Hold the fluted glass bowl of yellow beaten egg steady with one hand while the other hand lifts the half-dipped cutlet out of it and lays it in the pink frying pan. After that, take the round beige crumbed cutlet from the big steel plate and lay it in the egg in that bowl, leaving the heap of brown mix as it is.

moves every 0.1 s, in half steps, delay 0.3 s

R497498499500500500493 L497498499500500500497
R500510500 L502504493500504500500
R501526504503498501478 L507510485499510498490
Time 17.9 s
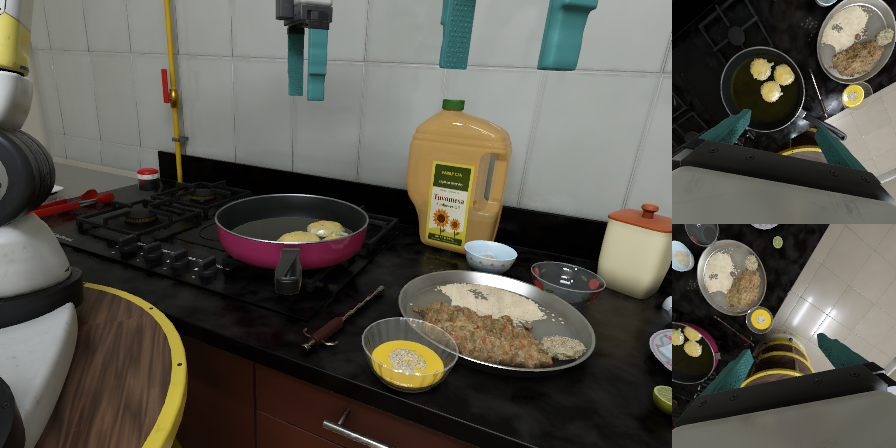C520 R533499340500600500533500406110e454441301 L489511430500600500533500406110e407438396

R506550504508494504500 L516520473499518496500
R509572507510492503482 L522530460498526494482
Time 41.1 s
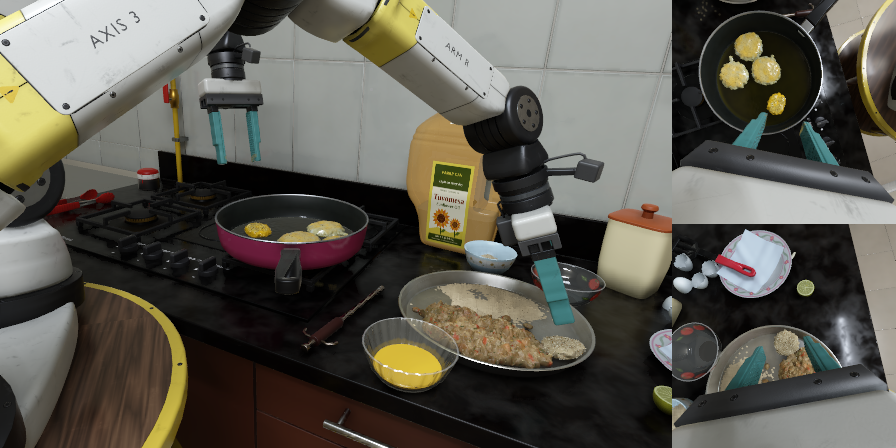C520 R584577381540590485465500406066e482479359 L456545459515597478417500444058e402441406

R504530494
R501524496
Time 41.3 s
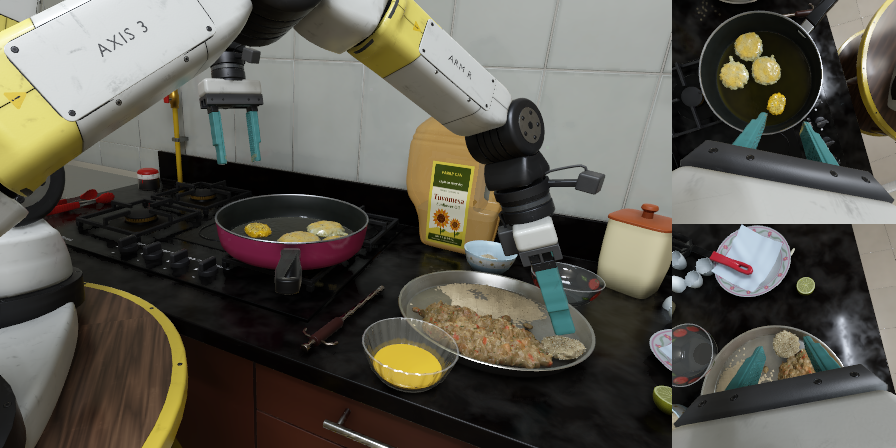C520 R585582381540590484464499407066e484482360 L456545459515597478417500444058e402441406

R501520497502500499497
R503516501505500507500
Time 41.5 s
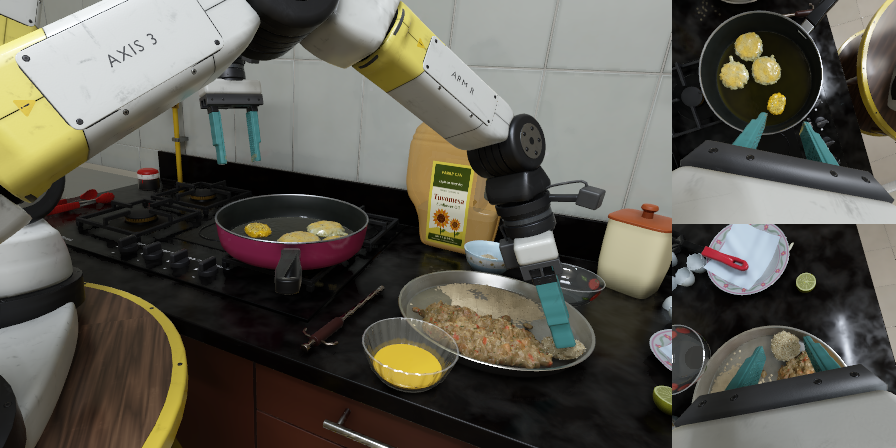C520 R586585381540590484463499407066e485484361 L456545459515597478417500444058e402441406

R504512505508500516500
R505516509511500524500
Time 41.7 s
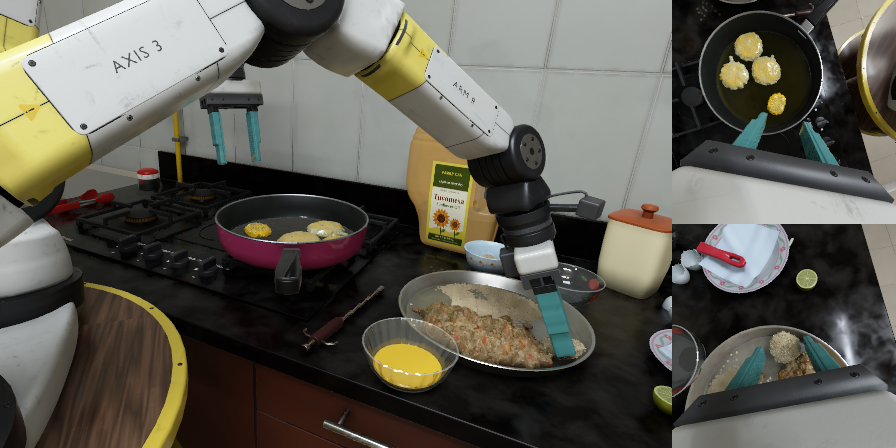C520 R586588380540590484463500407066e486486361 L456545459515597478417500444058e402441406

R507522513513498525497
R507524513515498524500
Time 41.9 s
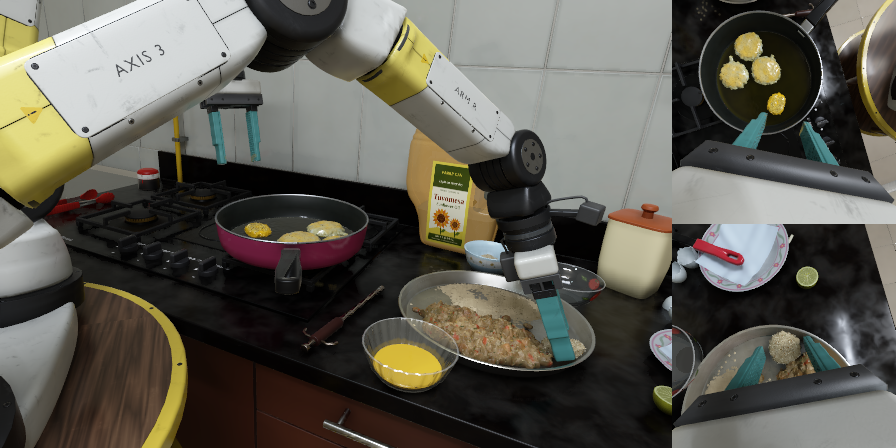C520 R586588381535592484462498407064e489488359 L456545459515597479417501444058e402441406

R506516504514500521497
R502510499509498514500
